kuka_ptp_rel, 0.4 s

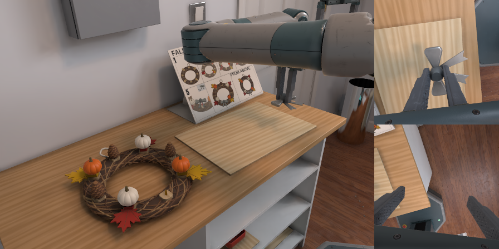R joints 99 55 -81 118 -78 102 -95, 512 -290 280, -1 0 -100, -34 -94 0, 128. L joints 84 22 -89 122 84 -92 12, 461 33 127, 1 0 -100, -100 -6 -1, 26. Torso joints 684. Base. Camera -156 850 576, 73 -48 -49, -57 -82 -5

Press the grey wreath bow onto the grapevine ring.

R: PTP_REL {A1 -0.04, A2 0.08, A3 0.00, A4 -0.03, A5 -0.03, A6 -0.03, A7 -0.11}
L: PTP_REL {A1 1.21, A2 13.93, A3 2.16, A4 8.11, A5 3.02, A6 -0.99, A7 -4.79}
L: GRIP(0.0)
